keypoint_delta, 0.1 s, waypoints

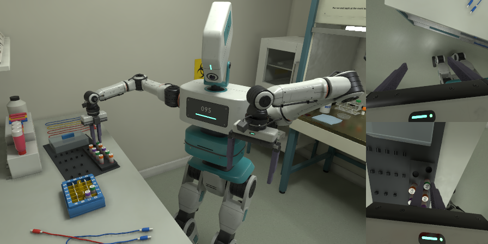R -470 707 1304, 0 100 0, 78 0 63, 20. L 227 501 729, 0 100 0, -83 0 56, 128. Base. Camera 781, 1 41 91, 100 -2 0

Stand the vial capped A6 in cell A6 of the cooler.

R500470500516500513484500487 L499500500 B500500500
